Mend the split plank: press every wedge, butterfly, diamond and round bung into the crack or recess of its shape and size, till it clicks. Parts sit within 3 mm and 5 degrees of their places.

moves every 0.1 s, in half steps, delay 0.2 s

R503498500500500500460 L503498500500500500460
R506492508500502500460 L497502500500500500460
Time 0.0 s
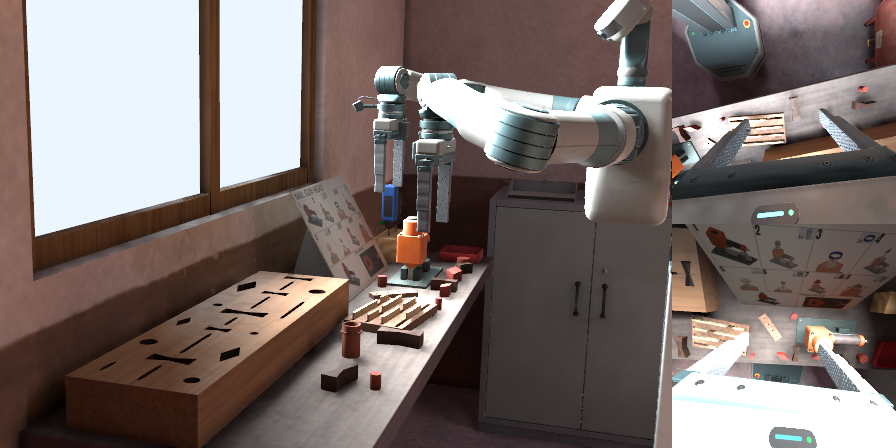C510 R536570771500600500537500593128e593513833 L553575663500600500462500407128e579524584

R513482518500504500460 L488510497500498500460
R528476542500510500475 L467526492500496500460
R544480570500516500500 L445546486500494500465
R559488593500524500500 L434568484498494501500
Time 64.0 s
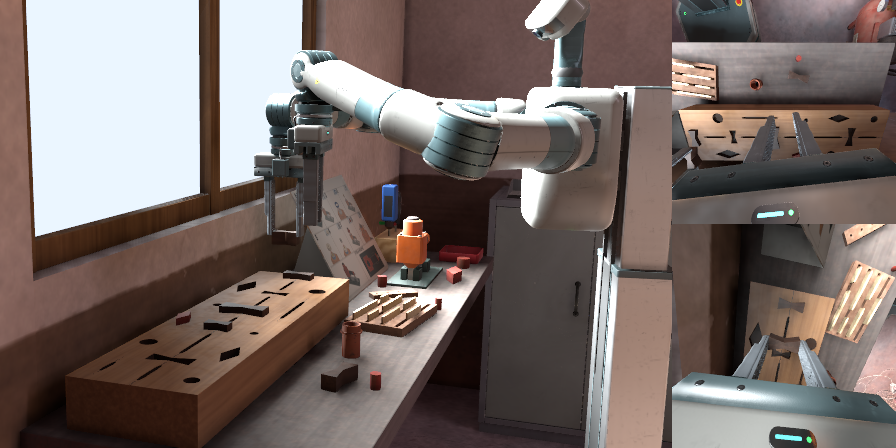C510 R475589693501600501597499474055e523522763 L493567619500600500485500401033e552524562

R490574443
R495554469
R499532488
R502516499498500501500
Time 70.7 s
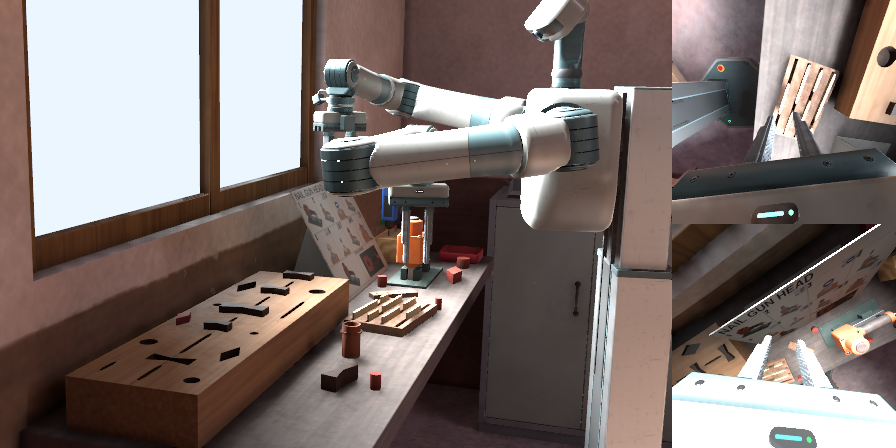C510 R505566771500600500582501558047e552514840 L549604705500600499400500502033e510543631

R515498534 L559576588502544499500
R507498512502496499500 L556560580502540499500
L543538562501532502500
L531520542501522502500
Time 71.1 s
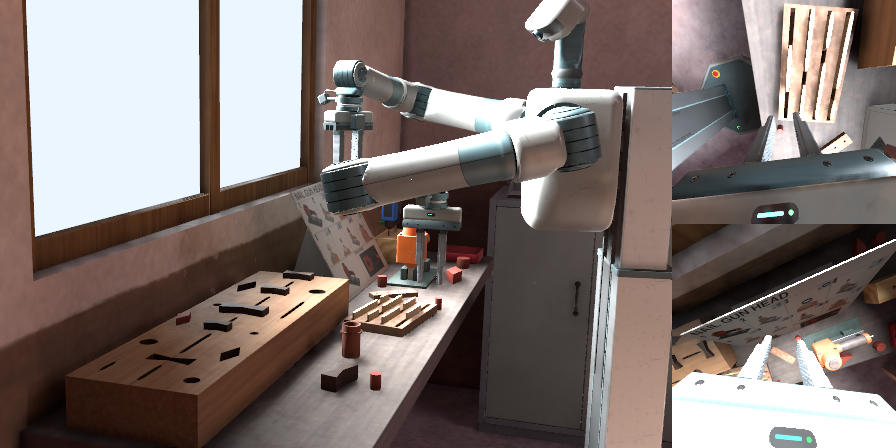C510 R509566784500600499573501568047e562516849 L559619720500600499404500527033e511555651

L517506523
hold
L504498502502502499500
hold
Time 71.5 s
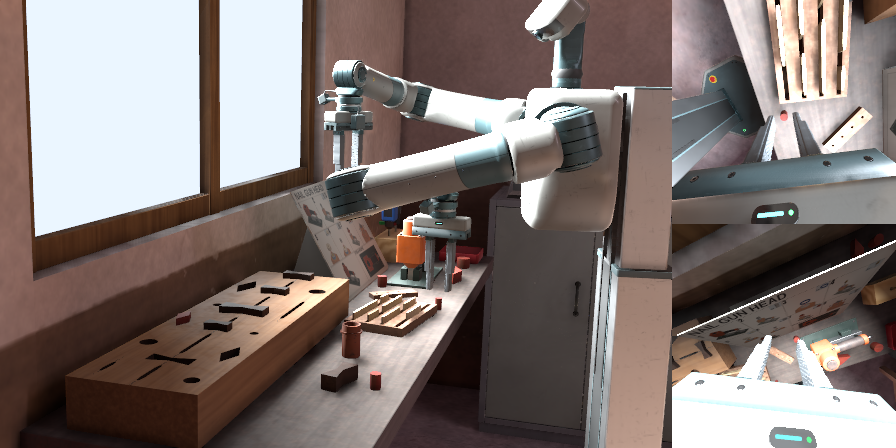C510 R510567784500600500573500568047e562516849 L565624728499600499409500541033e513558662

hold
hold
hold
hold
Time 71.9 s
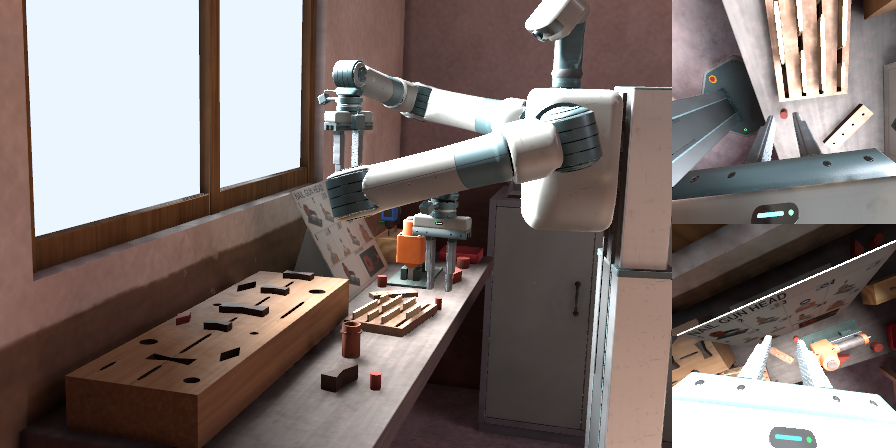C510 R510566784500600500573500568047e562516849 L565624729500600500409500541033e513558663

R501498494 L502498496
hold
R502498493
hold
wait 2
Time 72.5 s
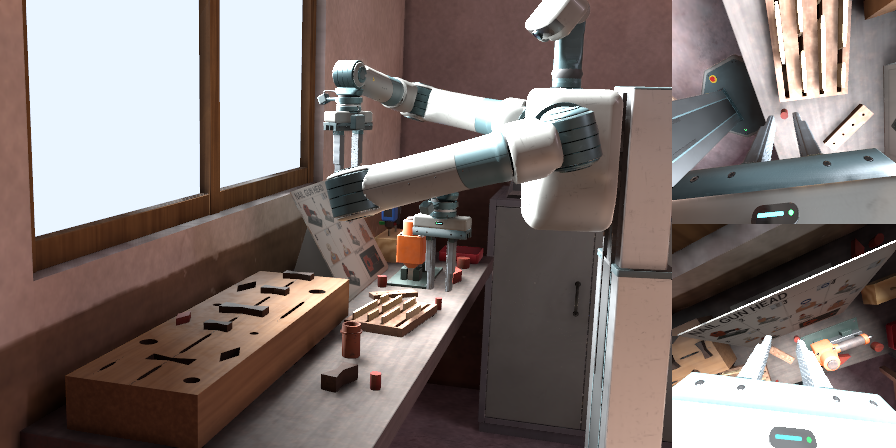C510 R509567784500600500573500568047e561516849 L565624728500600500409500541033e513558662

L500508497
L500518497
L500530497
L502536499
L502532499
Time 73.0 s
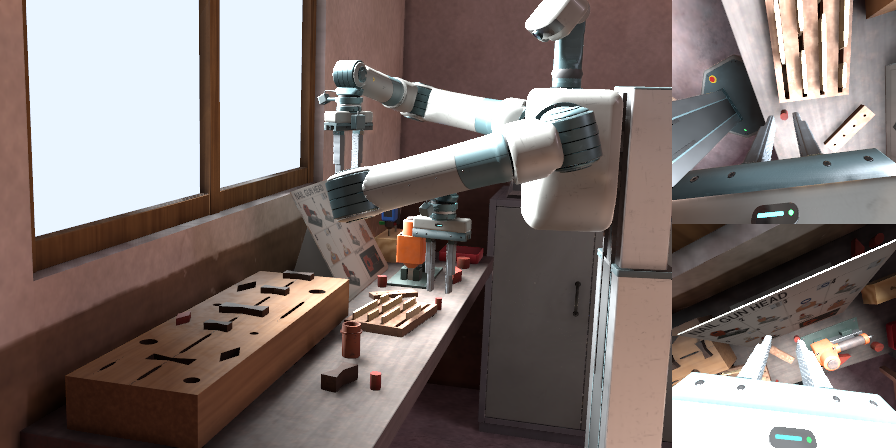C510 R510567784500600500573500568047e561516849 L565625728500600500409500541033e513559662

L500526497
hold
hold
hold
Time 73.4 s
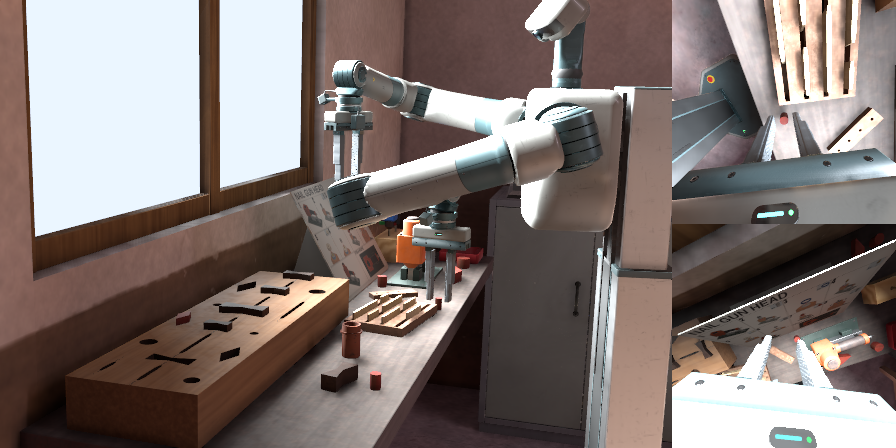C510 R510567784500600500573500568047e561516849 L565631728500600500409500541033e514563661

L502500499500500500467
hold
hold
hold
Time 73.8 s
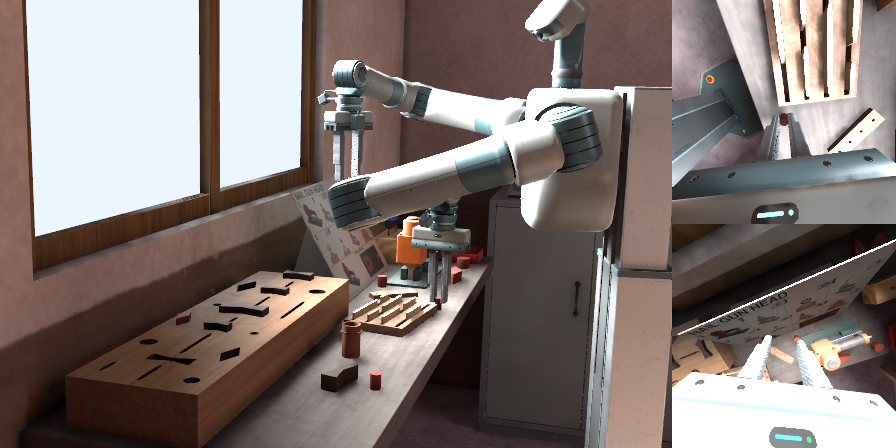C510 R510567784500600500573500568047e561516849 L565631728500600500409500541015e514563661

L503496498
L503484498
L502466496
L496438491
L486412481
L469396458500498500500
